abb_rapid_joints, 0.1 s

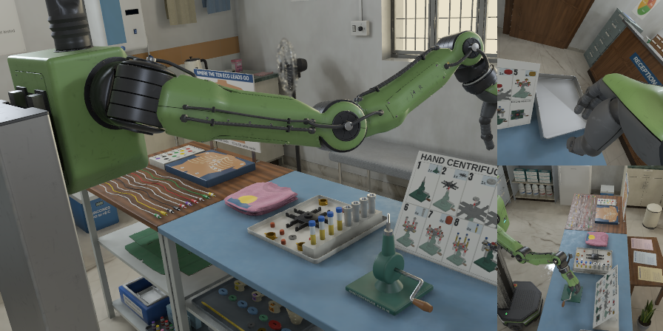R joints 64 31 49 -82 22, 672 -519 437, 0 0 -100, 69 -72 0, 38, tips 15 20 124, 23 74 125, 6 73 125, -10 40 66. Torso joints 891. Base. Camera -369 -887 791, 64 70 -33, 71 -70 -10
MoveAbsJ [64.4,31.2,48.7,-81.6,21.8], vmax, fine, tool0;
g_MoveTo 38.3;
Set_thumb [14.7,20.2,124.2];
Set_index [23.3,73.6,125.3];
Set_middle [6.0,73.4,125.4];
Set_ring [-10.0,40.3,66.0];
Set_torso [891.1];
Set_base [0.0,0.0,0.0];

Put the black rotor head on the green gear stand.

MoveAbsJ [64.4,31.1,48.7,-81.5,21.8], vmax, fine, tool0;
g_MoveTo 38.5;
Set_thumb [14.6,20.1,124.3];
Set_index [23.3,73.7,125.3];
Set_middle [6.0,73.6,125.4];
Set_ring [-10.1,39.9,65.9];
Set_base [0.0,0.0,0.5];
